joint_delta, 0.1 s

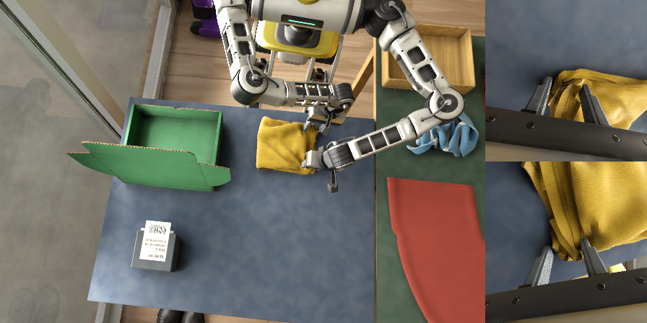R joints 87 -19 -109 89 83 -86 103, 282 115 20, 14 -21 -97, 10 -97 23, 43. L joints 87 42 -107 100 -83 63 -120, 416 129 20, -10 -24 -97, 10 -97 23, 44. Torso joints 380. Base. Camera 809 -20 1220, -29 -6 -96, -20 98 0

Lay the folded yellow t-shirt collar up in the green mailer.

R498498493498497499502496 L496500500498501495496495 B500500500
